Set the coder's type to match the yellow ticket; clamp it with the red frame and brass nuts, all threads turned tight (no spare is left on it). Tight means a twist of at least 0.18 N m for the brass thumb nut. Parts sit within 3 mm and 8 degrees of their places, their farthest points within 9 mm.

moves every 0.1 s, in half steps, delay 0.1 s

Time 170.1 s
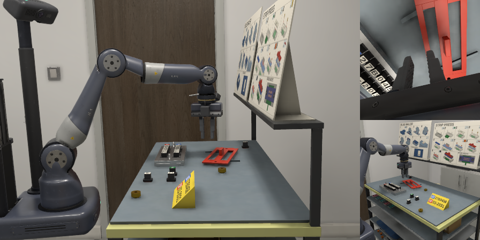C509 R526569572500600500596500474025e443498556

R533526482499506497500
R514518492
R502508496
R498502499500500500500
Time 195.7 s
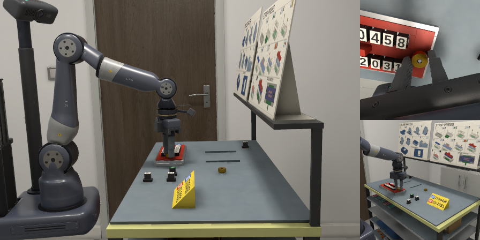C509 R488578548501600500553499415029e411484547

R499500497500392500500
R498500499500392500500
R500498500500390500500
R500498500500388500500
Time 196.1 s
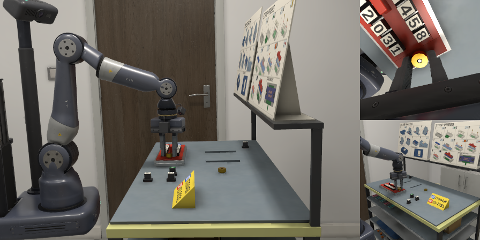C509 R488578548501600500598499480029e411484547

R498500499500388500500
R498500499500390500500
R500498500500392500500
R500498500500390500500
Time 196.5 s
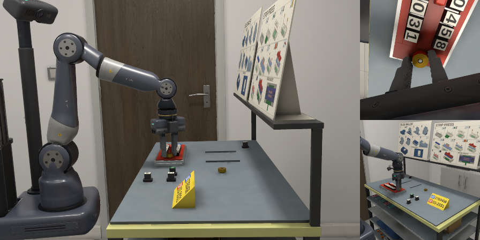C509 R488578548500600500581500558029e411484547

R498500499500390500500
R498500499500412500500
R500500500501458498500
hold
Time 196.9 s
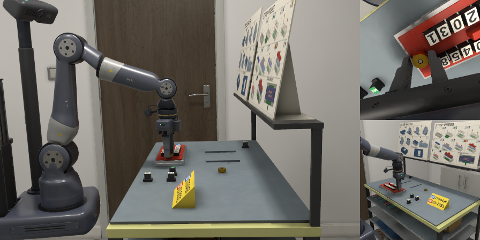C509 R488578548501600500525500597029e411484547

hold
R499498497500502500486
hold
hold
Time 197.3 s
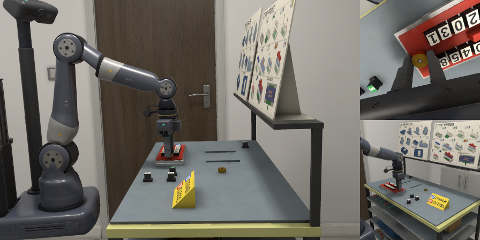C509 R488578548501600500524500597025e411484547

hold
R498500499500508500500
R498500499500546500500
R499500497499586502500
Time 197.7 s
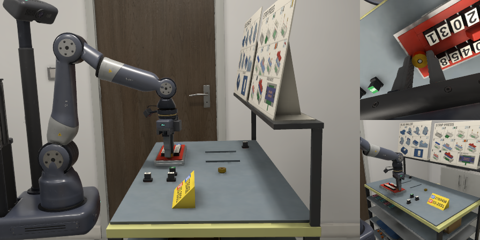C509 R488578548501600500531500595024e411484547

R499500497500606500500
R499500497500610500500
R499500497500610500500
R499500497500610500500
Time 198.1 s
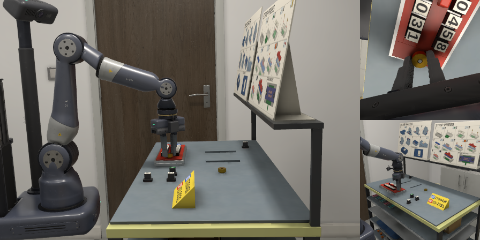C509 R488578548501600500589499546024e411484547

R499500497500610500500
R499500497500608500500
R499500497500610500500
R499500497500610500500
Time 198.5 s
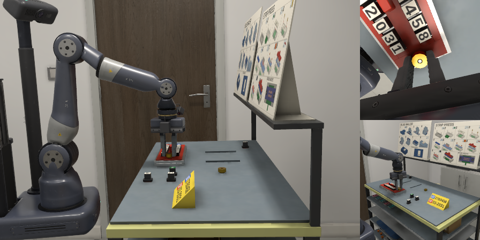C509 R488578548501600500594499467024e411484547

R499500497500610500500
R499500497500612500500
R499500497500610500500
R499500497500610500500
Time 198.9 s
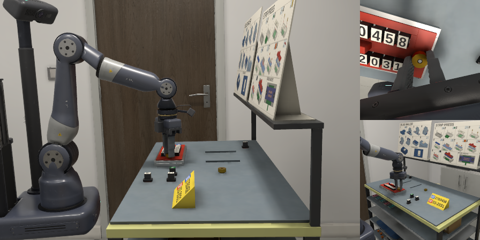C509 R488578548501600500539499408024e411484547

R499500497500610500500
R499500497500610500500
R499500497500610500500
R499500497500610500500
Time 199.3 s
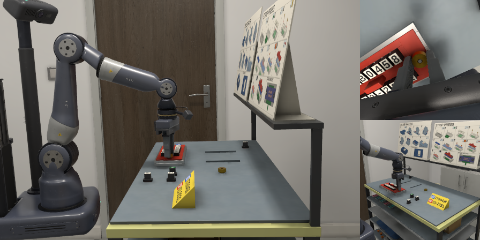C509 R488578548500600500460500408024e411484547

R499500497500612500500
R499500497500610500500
R499500497500610500500
R499500497500610500500
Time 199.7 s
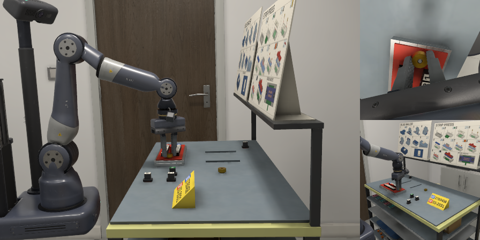C509 R488578548500600500405500468024e411484547

R499500497500610500500
R499500497500610500500
R499500497500608500500
R499500497500610500500
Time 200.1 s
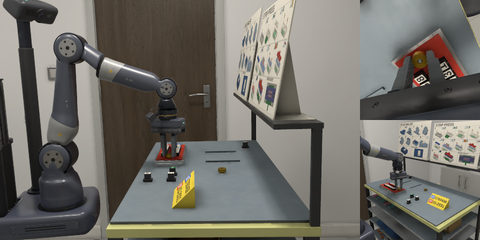C509 R488578548501600500412500547024e411484547

R499500497500610500500
R499500497500602500500
R499500497500564500500
hold
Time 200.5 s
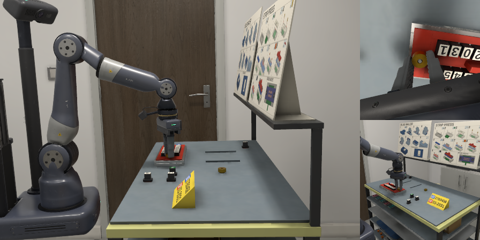C509 R488578548501600500468500595024e411484547

hold
R499500497500500500500
hold
R499500497500500500510
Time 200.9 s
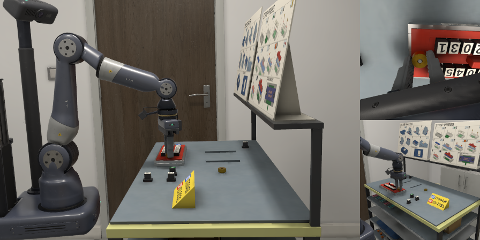C509 R488578548501600500473500596024e411484547

R499500497500498500505
R498498499500490500500
R500498500500454500500
R500498500500414500500
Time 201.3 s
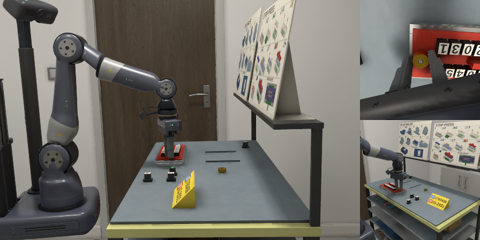C509 R488578548501600500467500594029e411484546

R500500500500394500500
R498500499500390500500
R498500499500392500500
R498498499500392500500
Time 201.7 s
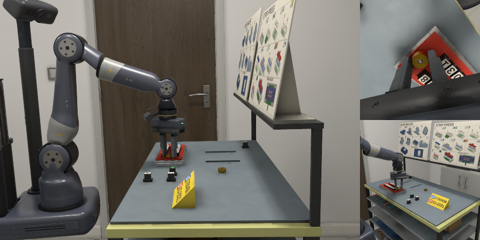C509 R488578548501600500410501544029e411484547

R500498500500390500500
R500500500500390500500
R500500500500392500500
R498500499500390500500
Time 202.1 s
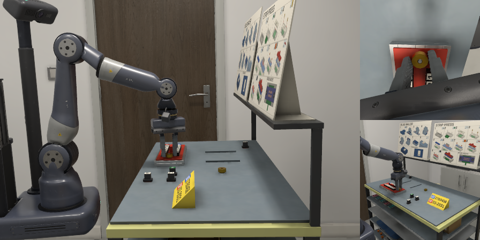C509 R488578548501600500407500464029e411484547

R499500497500388500500
R499500497500390500500
R500498500500392500500
R500498500500390500500
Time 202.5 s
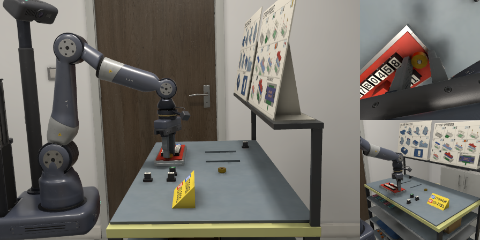C509 R488578548501600500462500407029e411484547

R500500500500388500500
R498500499500390500500
R498500499500390500500
R498498499500392500500
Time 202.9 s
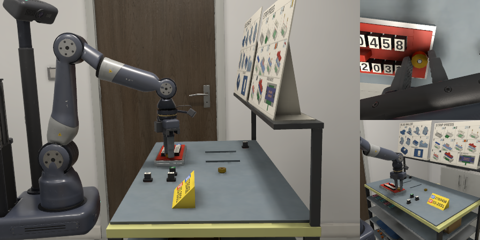C509 R488578548501600500543499410029e411484547

R500500500500390500500
R500500500500390500500
R500500500500390500500
R498498499500392500500
